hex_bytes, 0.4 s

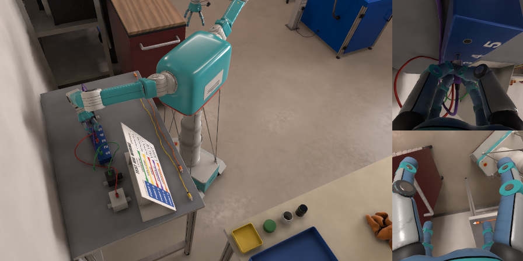R 51 1100 1796, 0 100 0, -57 0 -82, 126, tips 0 -73 123, 72 0 123, 0 72 123, -72 0 123. L -491 1344 1028, 43 73 -53, 23 48 84, 5, tips 0 3 120, 6 0 122, 0 -15 121, -15 0 122. Base. Camera 1419, 5 78 62, 100 -6 0

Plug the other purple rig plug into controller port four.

80080080080080080000080080080080080080080080080080080080081B82082C7F581F7F1FFF8007F17F17E78007DA8008197E68128007EA800800800
